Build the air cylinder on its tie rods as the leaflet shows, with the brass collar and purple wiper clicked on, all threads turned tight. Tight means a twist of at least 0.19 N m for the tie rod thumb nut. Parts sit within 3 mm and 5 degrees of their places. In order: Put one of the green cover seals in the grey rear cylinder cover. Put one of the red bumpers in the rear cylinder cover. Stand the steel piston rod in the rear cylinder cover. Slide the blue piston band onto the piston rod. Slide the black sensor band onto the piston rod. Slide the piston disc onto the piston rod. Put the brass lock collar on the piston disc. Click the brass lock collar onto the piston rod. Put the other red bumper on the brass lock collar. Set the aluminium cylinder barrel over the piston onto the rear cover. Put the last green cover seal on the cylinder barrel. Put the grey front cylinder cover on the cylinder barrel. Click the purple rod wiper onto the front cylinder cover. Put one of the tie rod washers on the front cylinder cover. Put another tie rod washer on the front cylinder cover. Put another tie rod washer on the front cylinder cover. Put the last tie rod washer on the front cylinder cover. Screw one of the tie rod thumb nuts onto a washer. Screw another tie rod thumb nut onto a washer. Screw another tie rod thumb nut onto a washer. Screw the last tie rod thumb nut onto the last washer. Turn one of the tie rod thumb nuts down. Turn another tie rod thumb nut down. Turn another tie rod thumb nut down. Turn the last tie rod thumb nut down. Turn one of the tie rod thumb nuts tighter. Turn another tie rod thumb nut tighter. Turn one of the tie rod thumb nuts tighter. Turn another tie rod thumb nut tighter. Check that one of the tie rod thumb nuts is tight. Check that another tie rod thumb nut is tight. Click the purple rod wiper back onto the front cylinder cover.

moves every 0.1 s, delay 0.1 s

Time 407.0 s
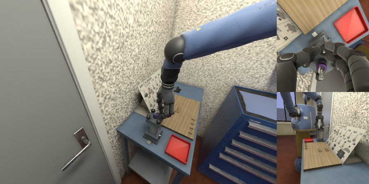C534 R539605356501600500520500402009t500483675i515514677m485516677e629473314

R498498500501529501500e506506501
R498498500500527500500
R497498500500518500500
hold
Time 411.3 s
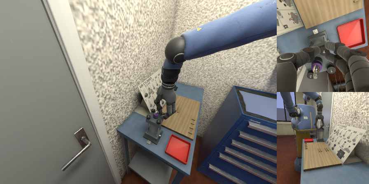C534 R539605356500600500549500413010t500482676i515513677m485517678e629472313

R497498499500529500500i500479490e503505502
R496498499500529500500
R495498499500530500500t500530484i500483492m500471487
R496498499500530500500e504506503
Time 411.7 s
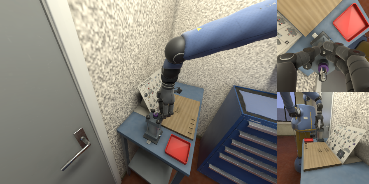C534 R539605357500600500509500400008t500483675i515510676m485518678e629474314

R496498499501527500500e504504501
R495498500501517500500e503503501
hold
hold
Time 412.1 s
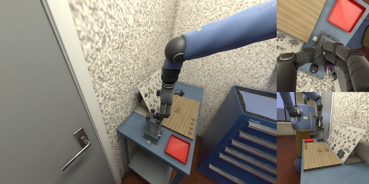C534 R540605357500600500484500401009t500483675i515510676m485518678e629475314

hold
hold
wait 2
Rt500517493i500491496m500483494
Rt500502500i500499500m500498500
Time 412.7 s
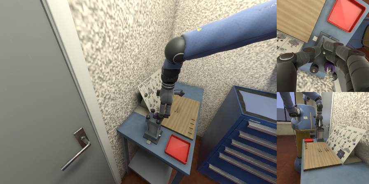C534 R540605357500600500484500401009t500483675i515510676m485519678e629475314

Rt500499500i500501500m500501500
Rt500498500i500502500m500502500
Rt500497499i500503499m500503499
Rt500494500i500509500m500505500
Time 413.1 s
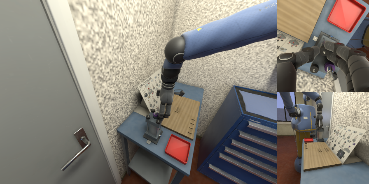C534 R540605357501600500484500401015t500480676i515513677m485522678e629475314

Rt500494501i500512501
Rt500496501i500514501m500504500
Ri500513502
R499499498500501500500i500505501m500501500
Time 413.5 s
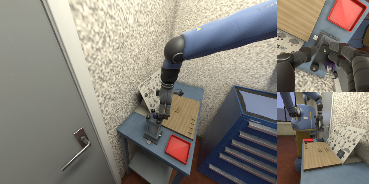C534 R539605357500600500484500401028t500475676i515525678m485525678e629475314

R500498498500498500500i500499500m500500501
R500496499500491500500i500496500
R500496499500480500500
R500497499500467500500m500499499e501496496
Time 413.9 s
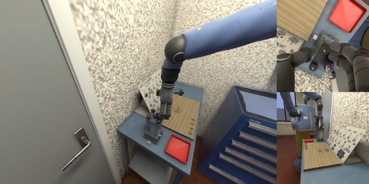C534 R539604357500600500498500400028t500475676i515526678m485525679e630474314

R499498498500458500500
R498498498500455500500e497494496
R498500499500462499500
R498501499500477499500
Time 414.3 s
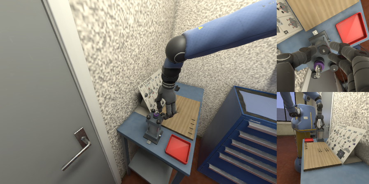C534 R539604356500600500550500414028t500475676i515525678m485524678e629472312

R498502499500491500500
hold
hold
R499499499500500500500t500503500i500496500m500498500
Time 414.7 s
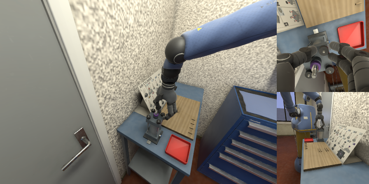C534 R539605356500600500562500421028t500475676i515525678m485524678e628471312

Rt500504500i500495500m500496500
Rt500504500i500495500
Rt500504500i500495500m500496500
Rt500504500i500495500m500496500
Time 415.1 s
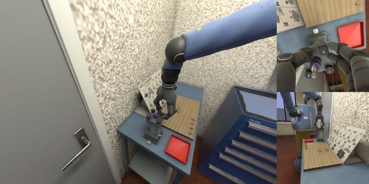C534 R539605356500600500562500421019t500479676i515519678m485521678e628471313

Rt500499500i500495500m500496500
Rt500501500i500499500m500501500
Rt500512495i500491496m500492497
Rt500525489i500483492m500483493
Rt500533482i500475488m500475489
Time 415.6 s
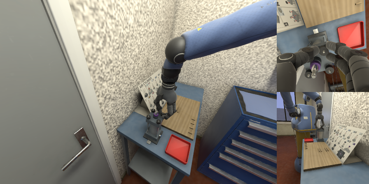C534 R539605356500600500562500421014t500481676i515516678m485518677e628471312

R498498499500501500500
R498498498500510500500i500478490m500475489
R498497498500521500500t500530484i500480491
R497497498501527500500i500481491e503504501
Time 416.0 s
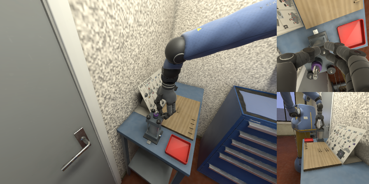C534 R539605356500600500554500416009t500483675i515511676m485518677e628472313

R496498498501529500500
R495497497500529500500i500484492m500473488
R495497498500529500500e503505503
R495497498500529500500i500483491m500475489e503504502
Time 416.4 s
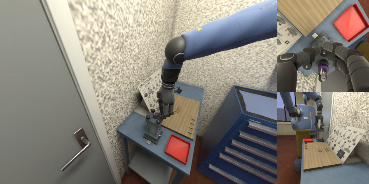C534 R539605357500600500511500401007t500484675i515508675m485519677e629474313

R495497498500529500500e504505502
R494497499500520501500e504505501
Rt500529484i500495498m500473488
Ri500493496m500474488
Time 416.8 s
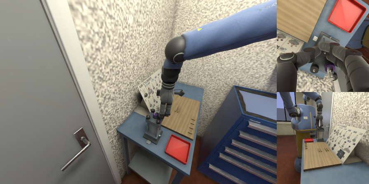C534 R540605357500600499484500401003t500484675i515500671m485520678e629475314

R494498498501501500500
hold
hold
Rt500524488i500495497m500479491
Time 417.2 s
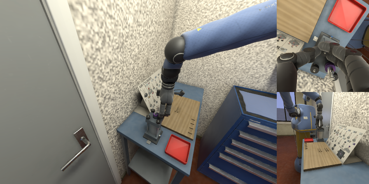C534 R540605357501600500484500401003t500484675i515499671m485520678e629474314

Rt500509496i500498499m500492497
Rt500499500i500501500m500501500
Rt500498500i500502500m500502500
Rt500497500i500504501m500503500
Rt500497500i500506501m500504500
Rt500494501i500521505m500506501
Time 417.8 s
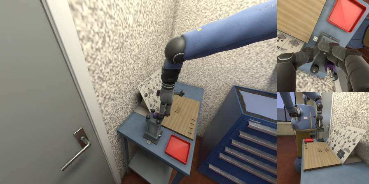C534 R540605357501600500483500401008t500481675i515499670m485522678e629475314

Ri500528507m500506501
Rt500496501i500534509m500506501
Ri500537509
Ri500541509m500504500
